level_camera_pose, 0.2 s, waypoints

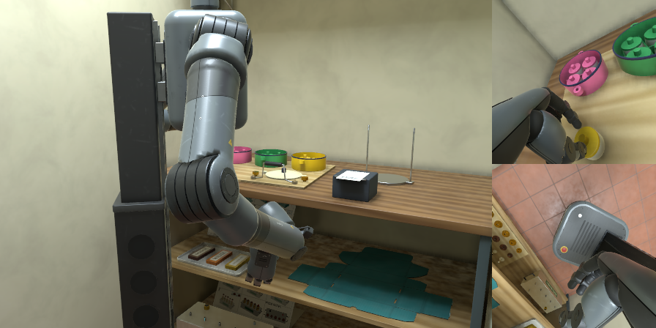R 47 493 1035, 0 36 93, -24 91 -34, 35, tips 17 21 124, 26 72 125, 6 73 124, -15 73 121. L -125 333 1710, 1 100 -1, 0 -1 -100, 10, tips 17 -28 124, 25 -65 125, 6 -44 75, -13 -40 66. Base. Camera 1244, 0 21 98, 100 1 0
R512623509500536593476591466035t500500500i500500500m500500500r500500500 L469583677501600499500499400010t500500500i500500500m500500500r500500500 B500500500

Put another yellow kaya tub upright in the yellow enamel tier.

L469585677501600499500499400004t500495500i499507499m500500499
